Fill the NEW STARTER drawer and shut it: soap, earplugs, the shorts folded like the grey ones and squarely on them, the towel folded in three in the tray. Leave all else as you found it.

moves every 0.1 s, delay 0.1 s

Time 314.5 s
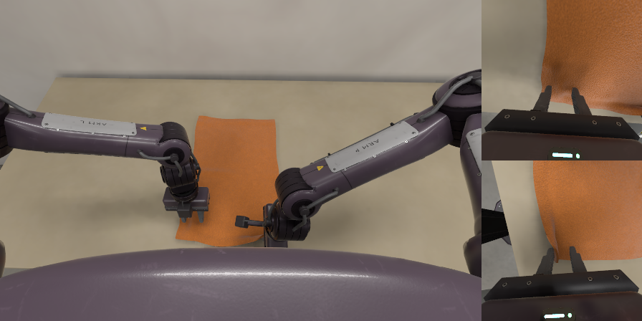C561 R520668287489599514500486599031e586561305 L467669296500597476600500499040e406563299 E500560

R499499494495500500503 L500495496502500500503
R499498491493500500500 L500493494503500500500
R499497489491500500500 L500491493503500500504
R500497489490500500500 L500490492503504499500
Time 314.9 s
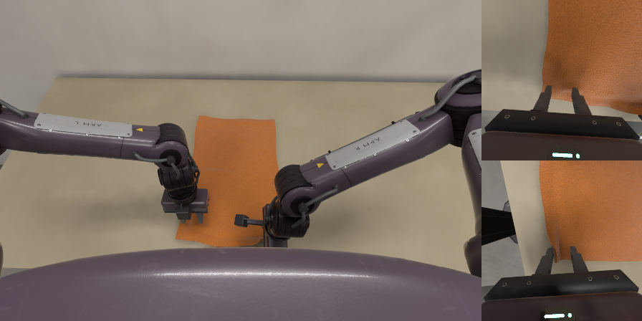C561 R519668284489599505500495600034e587561305 L467667294500598479600500499040e405562298 E500560

R501497491491500499500 L500491492504509499500
R502497495495500499500 L499493493503513499500
R502498497498500500500 L499496495502515499500
R502498498499500500503 L498498496502516499500
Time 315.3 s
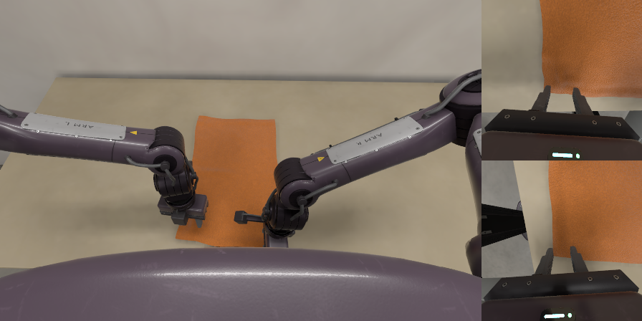C561 R520667282490599495500505600034e588561305 L466663292499599484599499484044e403560297 E500560

R502498499500500499500 L498498495502516498500e501495501
R502498500 L498498496501516498500e501493502
R502497500501500499500 L499499497501516499500
R504497500 L499499497502516499500
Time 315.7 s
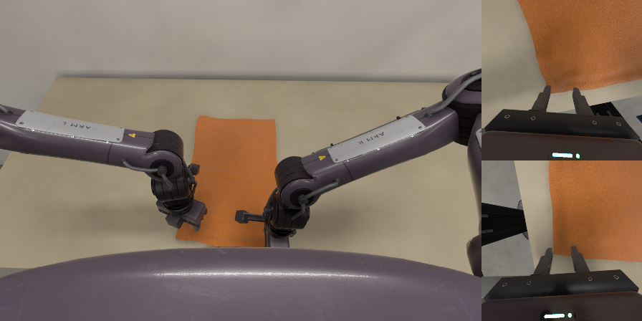C561 R520666282491599494501506600037e588560305 L465663290497599487592497460044e403558298 E500560

R504497500501500499500 L498498497502516499500
R504498500501500498500 L498498496501515499500
R503498499 L499499496501515499500
R503497499501500499503 L498499497502516498500
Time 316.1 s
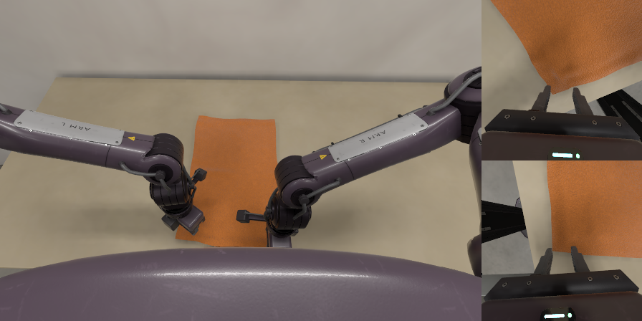C561 R522665282493600496501504600037e588559305 L465662289496599490580497439044e403557298 E500560

R503497500 L499499497502516498500
R503497500501499499500 L499499496501516499500
R504497500501499498504 L499498496501516499500e501496501
R504497500 L499498497502516499500e500495501
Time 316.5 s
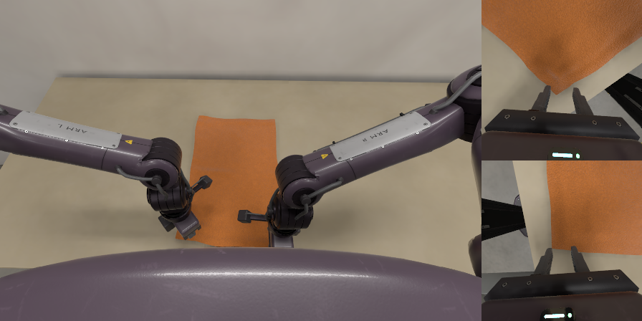C561 R523663282495600497500503600040e588558305 L464662288496600493562496421044e403556298 E500560

R503498500500500499500 L498499497502515499500
R503498500501500499500 L499499496501515499500
R503497500501500499500 L499498496501516498500
R503497500501500498500 L499498497502516498500
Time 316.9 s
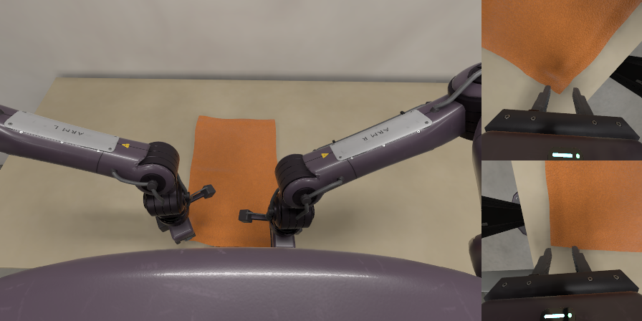C561 R525663283496600498500502600041e588557305 L463662287497600496541497409044e403554298 E500560

R503497500501500498503 L498499496502516499500
R503497499 L499499496501516499500
R504497500 L499499497501515499500e493505494
R504498500501500499500 L499499497501513499500
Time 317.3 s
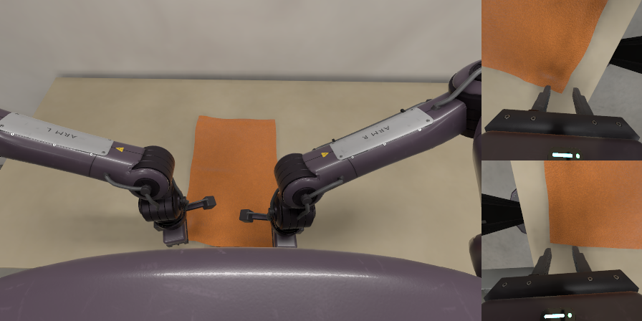C561 R526662283498600499500501600044e588556306 L463661286499600498517499401044e401554297 E500560

R502498500 L500499497501511499500
R501499499 L500499498501509499500
R501499500 L500499498501506499500
L500499499501503500500
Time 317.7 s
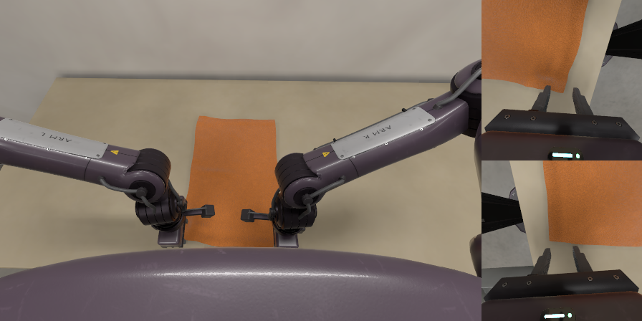C561 R527661284499600500500500600044e588556306 L462661285500600500501500400044e399555295 E500560

R501499499 L500499499
hold
hold
R498502499 L500502500
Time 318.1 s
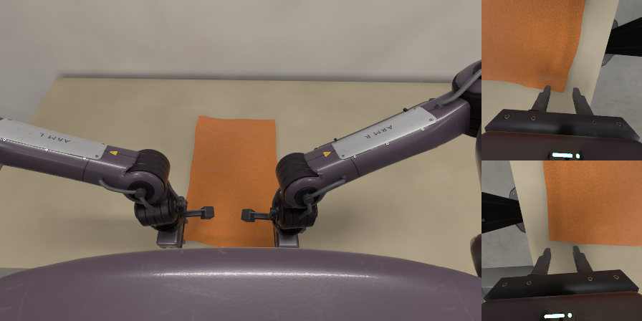C561 R527661284499600500500500600044e588556306 L462661285500600500500500400044e399555295 E500560

R496504499 L500505502
R494507500 L499507504
R492509500 L499509506
R491511499e485507505 L499511507e498507497
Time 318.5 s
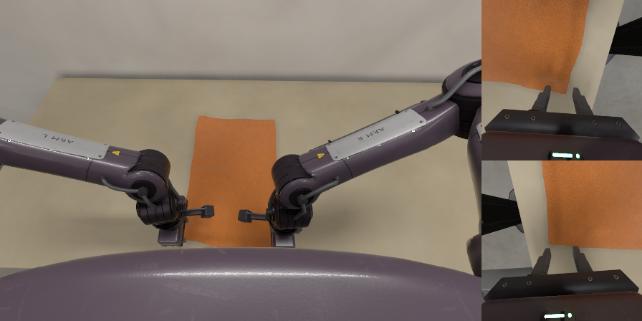C561 R525664284499600500500500600044e586557306 L462664287500600500500500400044e399556295 E500560

R490512500 L498512508e495512495
R491512500 L498512507e497511496
R492511499 L499511505
R496510499 L500510503
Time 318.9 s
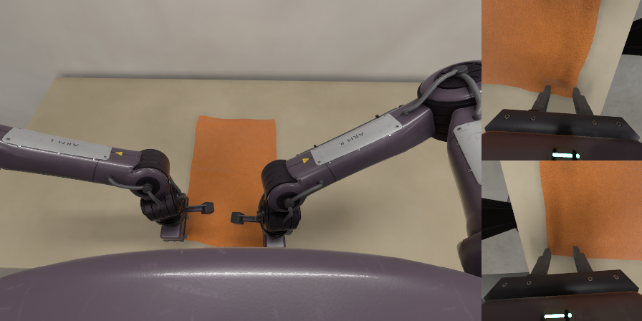C561 R521669284499600499500501600044e581561308 L461669291500600500500500400044e398560293 E500560

R499509499 L501508501
R500507499 L501507499
R500506499 L501506499
R500506499 L501505499
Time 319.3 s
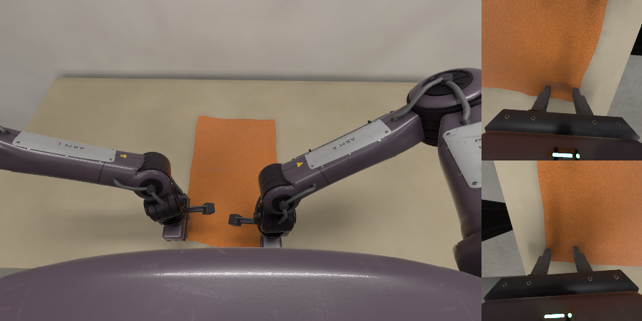C561 R520673284499600500500500600044e579564308 L461673291500600500500500400044e399562294 E500560

R501505499 L500504499
R501504499 L500504499
R501505499 L500505499
R501505499500500499500
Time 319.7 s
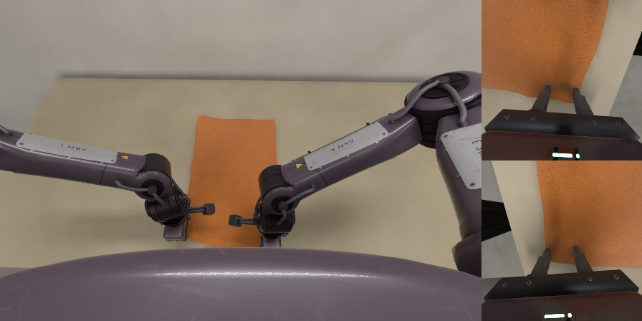C561 R520674285499600500500500600044e579565308 L461674292500600501500501400044e399563294 E500560

hold
hold
R501505499500501500495 L500505499500500500495
hold
hold
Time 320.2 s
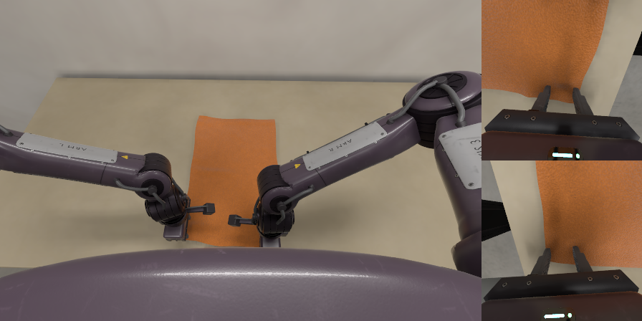C561 R519674285500600500500500600044e578565308 L461674292500600501500501400044e399563294 E500560

hold
R501504500500500500500
hold
R501505499500500500494 L500504499500500500493
hold
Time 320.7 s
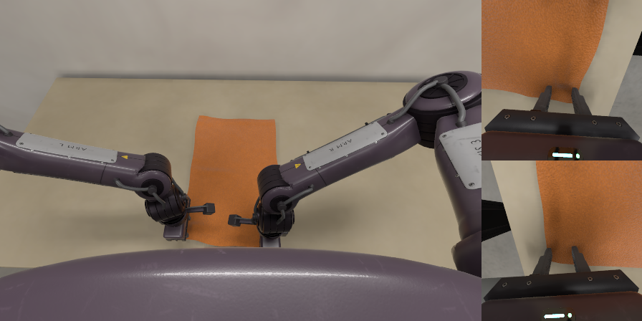C561 R519674285500600500500500600039e578565308 L461674292500600501500501400039e399563294 E500560

R501504499500500500493 L500504499500500500494
hold
R502504499500500500494 L500504499500500500494
hold
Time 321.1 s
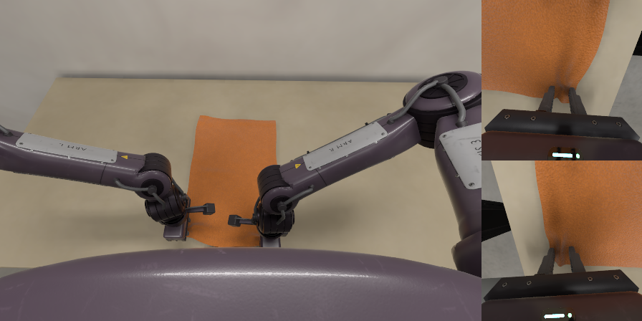C561 R519674285500600500500500600028e578565308 L461674292500600500500500400028e399563294 E500560

R502504499500500500494 L499504499500500500494
hold
R502504500500501499494 L499504499500500500493
hold
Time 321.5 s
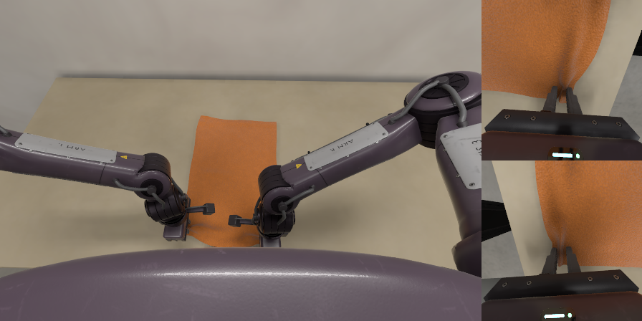C561 R519674285499600500500500600017e579565308 L461674292500600501499501400017e399563294 E500560

R501504500500500500495 L500504499500500501496
hold
L500503499
R502503500
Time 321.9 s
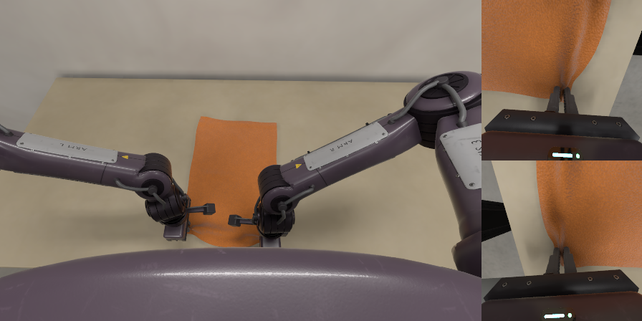C561 R519674285499600500500500600008e579565308 L461674292500600501499501400008e399563294 E500560

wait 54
R503502500 L501502497
R505502500 L502502496
R508500499 L504500493
R510499498 L505498490
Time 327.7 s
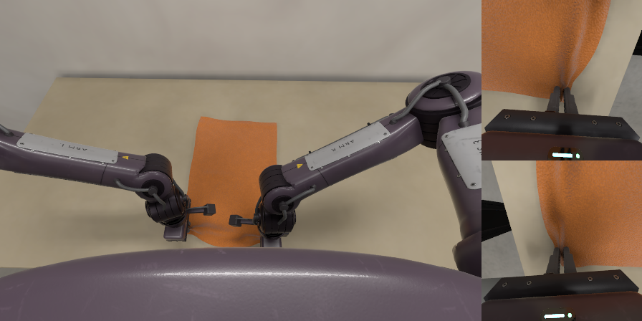C561 R520674284499600500500500600007e580565308 L462674291500600501499501400008e400563294 E500560

R510498498 L506498490
R510496498 L506497490
R509496498 L506496491
R508496498 L505496491
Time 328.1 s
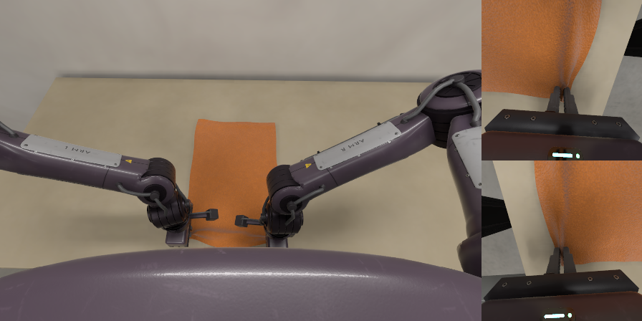C561 R524673284500600500500500600007e583563306 L464673287500600501499501400008e400564294 E500560

R506497499 L504497493
R504498500 L502498495
hold
R501500498
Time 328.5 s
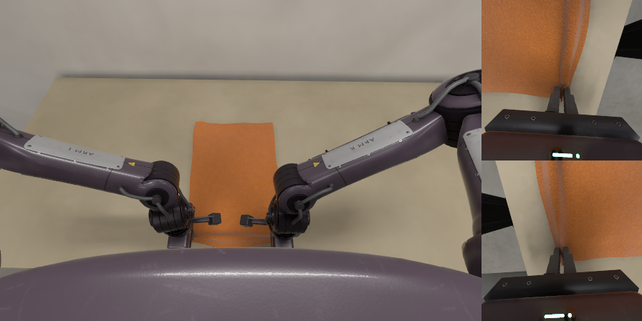C561 R526671284500600500500500600007e586562306 L465672285500600501499501400008e401565295 E500560

hold
hold
R500498502 L501497502499500500500
R500495505499500500500 L501495505
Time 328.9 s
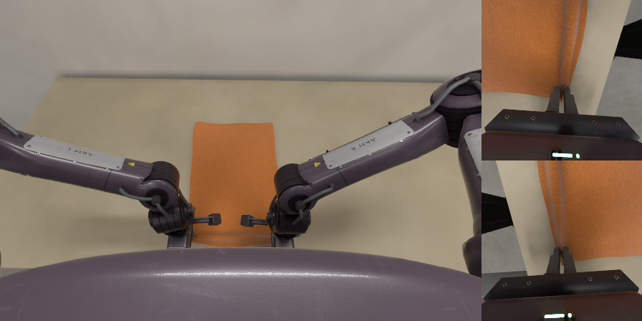C561 R527671284500600500500500600007e586562306 L465672285500600501499501400008e401565295 E500560

R501492508e501490501 L500492507
R501490510499500500500 L500490509499500500500
R500489511 L500489511
R500488513499500500500 L500488513498500500500e500488503
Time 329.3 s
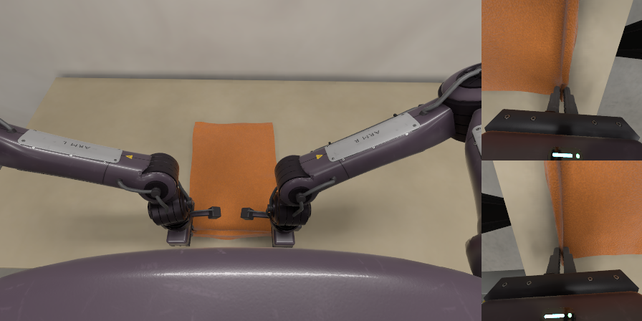C561 R527668287500600499500501600007e587558306 L465668288500600499499499400008e401562295 E500560

R500487514498500500500 L500487513
R500487514498500500500 L500486514499500500500
R501487514 L500487514498500500500
R501487514499500499500 L500487513
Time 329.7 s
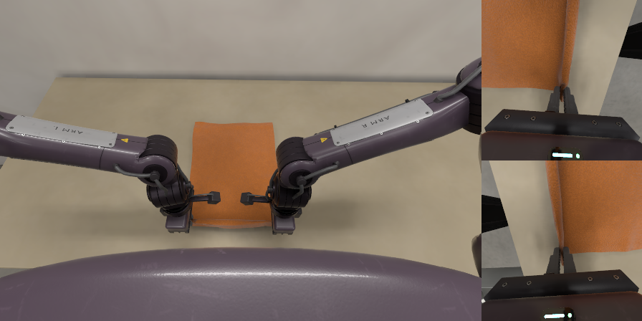C561 R526663293499600496500504600007e589554305 L465663294500600497499497400008e400557296 E500560

R500487513498500500500 L500487513499500501500
R500487513498500500500 L499487512498500501500
R500487514 L500487513
R500487514499500500500 L500487514499500500500
